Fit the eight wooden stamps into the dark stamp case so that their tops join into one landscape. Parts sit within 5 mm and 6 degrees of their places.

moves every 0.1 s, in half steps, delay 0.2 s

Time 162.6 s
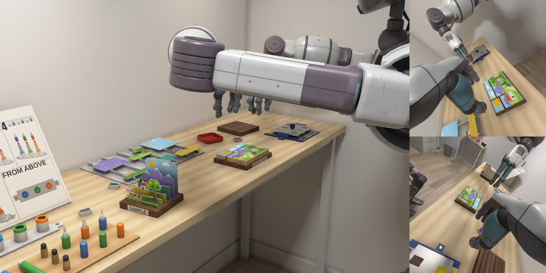C517 R557604693499600500441499419059t521518654i530597655m505597655e677562695 L519592637500600500440500420067t521485653i530399655m506398655e496533506

hold
hold
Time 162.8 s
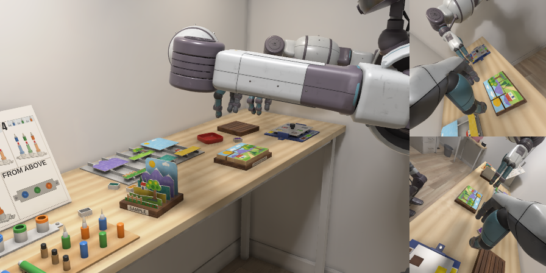C517 R557604693499600500441499419059t521518654i530597655m505597655e677562695 L519592637500600500440500420067t521485653i530399655m506398655e496533506

done
